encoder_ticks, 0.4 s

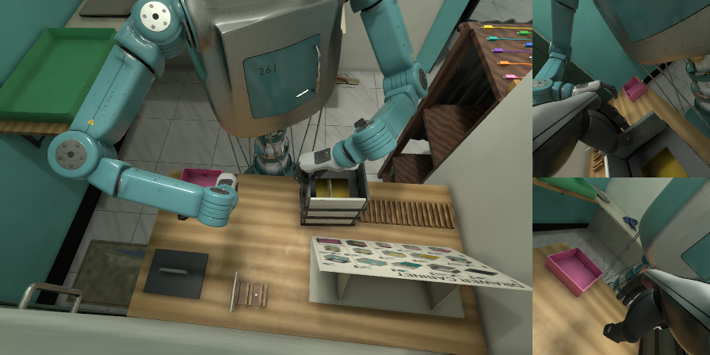R joints 58 57 -81 109 101 -86 -105, 276 -244 164, 0 0 -100, -90 44 0, 48, tips 15 15 124, 21 78 125, 4 78 125. L joints 44 16 -54 100 77 -84 -51, 333 -27 214, -3 -8 -100, 43 90 -8, 2, tips 15 -36 124, 22 -52 125, 4 -55 125. Torso joints 419. Base. Camera 631 -242 878, -46 15 -88, 40 91 -6
2703,2693,1131,3291,3199,1072,848,48,15,15,124,21,78,125,4,78,125,2548,2227,1428,3187,2920,1097,1468,2,15,-36,124,22,-52,125,4,-55,125,419,0,0,2048

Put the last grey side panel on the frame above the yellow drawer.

2703,2694,1131,3291,3199,1072,848,48,15,15,124,21,77,125,4,78,125,2545,2223,1426,3214,2895,1113,1495,0,16,-51,119,20,-43,121,4,-50,123,419,0,0,2048
